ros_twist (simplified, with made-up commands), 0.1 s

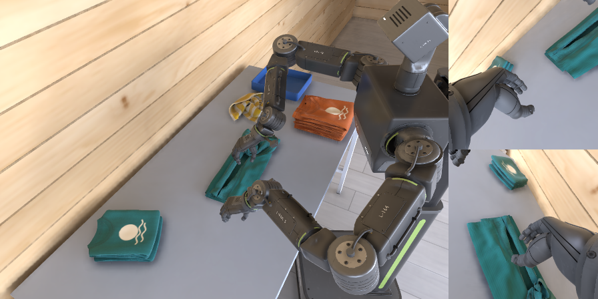R 491 -77 122, 0 0 -100, 99 13 0, 34, tips 13 16 105, 18 62 106, 3 63 105, -11 63 102, -23 65 92. L 519 163 108, 0 -1 -100, -94 34 -1, 33, tips 12 -17 104, 17 -62 105, 3 -63 105, -11 -63 102, -23 -64 92. Base. Camera 484 780 981, 7 -73 -68, -100 -5 -5

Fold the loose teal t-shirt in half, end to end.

right_twist: {linear: {x: 0.065, y: 0.015, z: -0.009}, angular: {x: 0.03, y: -0.03, z: 0.50}}
right_gripper: {position: 0.034}
right_thumb: {thumb_x: 0.000, thumb_y: 0.000, thumb_z: 0.000}
right_index: {index_x: 0.000, index_y: 0.000, index_z: 0.000}
right_middle: {middle_x: 0.000, middle_y: 0.000, middle_z: 0.000}
right_ring: {ring_x: 0.000, ring_y: 0.000, ring_z: 0.000}
right_little: {little_x: 0.000, little_y: 0.000, little_z: 0.000}
left_twist: {linear: {x: -0.020, y: -0.066, z: -0.005}, angular: {x: 0.00, y: 0.01, z: 0.34}}
left_gripper: {position: 0.034}
left_thumb: {thumb_x: 0.000, thumb_y: 0.000, thumb_z: 0.000}
left_index: {index_x: 0.000, index_y: 0.000, index_z: 0.000}
left_middle: {middle_x: 0.000, middle_y: 0.000, middle_z: 0.000}
left_ring: {ring_x: 0.000, ring_y: 0.000, ring_z: 0.000}
left_little: {little_x: 0.000, little_y: 0.000, little_z: 0.000}
cmd_vel: {linear: {x: 0.000, y: 0.000}, angular: {z: 0.00}}
